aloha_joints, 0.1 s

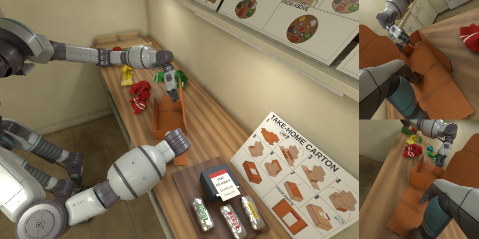R joints 80 38 -55 84 92 -76 -55, 755 -140 882, 0 0 -100, 2 100 0, 50, tips 21 10 153, 21 106 155, 8 55 93. L joints 70 45 -39 89 83 -71 -68, 793 257 901, 32 3 -95, -5 100 1, 73, tips 22 7 153, 22 -118 156, 9 -54 93. Torso joints 461. Base. Camera 748 -695 1659, 5 71 -70, 100 -6 2
[1.223, 0.781, -0.679, 1.553, 1.449, -1.240, -1.191, 0.61, 0.022, 0.007, 0.153, 0.022, -0.118, 0.156, 0.009, -0.054, 0.093, 1.403, 0.669, -0.961, 1.465, 1.613, -1.321, -0.965, 0.42, 0.021, 0.010, 0.153, 0.021, 0.106, 0.155, 0.008, 0.055, 0.093, 0.461, 0.000, 0.000, 0.000]

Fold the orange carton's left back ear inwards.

[1.275, 0.715, -0.720, 1.512, 1.418, -1.280, -1.204, 0.65, 0.021, 0.007, 0.153, 0.022, -0.129, 0.152, 0.008, -0.054, 0.093, 1.386, 0.659, -0.974, 1.440, 1.597, -1.305, -0.982, 0.42, 0.023, 0.013, 0.154, 0.021, 0.109, 0.155, 0.008, 0.054, 0.093, 0.460, 0.000, 0.000, 0.000]
